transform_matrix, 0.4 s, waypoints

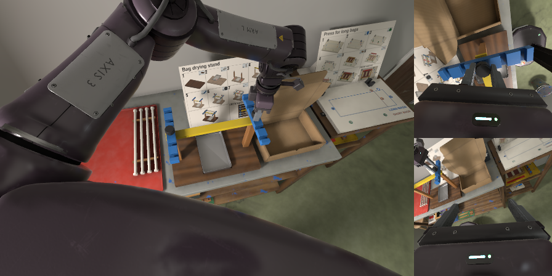R 320 -525 404, 64 42 -64, 33 -91 -26, 110. L 559 -31 269, 0 0 -100, -99 -15 0, 32. Base. Head 17 60. Camera 118 15 806, 47 15 -87, 30 -96 0
right matrix: 0.689 0.331 0.645 0.320 0.043 -0.907 0.419 -0.525 0.723 -0.261 -0.639 0.404; gripper: 0.110
left matrix: 0.150 -0.989 0.002 0.559 -0.989 -0.150 0.003 -0.031 -0.003 -0.002 -1.000 0.269; gripper: 0.032
base: 0.000 0.000 0.000
head: 0.301 1.050

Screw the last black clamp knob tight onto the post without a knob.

right matrix: 0.688 0.331 0.646 0.320 0.044 -0.907 0.418 -0.525 0.724 -0.259 -0.639 0.404
left matrix: -0.711 -0.703 -0.005 0.558 -0.703 0.711 -0.001 -0.031 0.004 0.003 -1.000 0.268; gripper: 0.027
head: 0.300 1.050
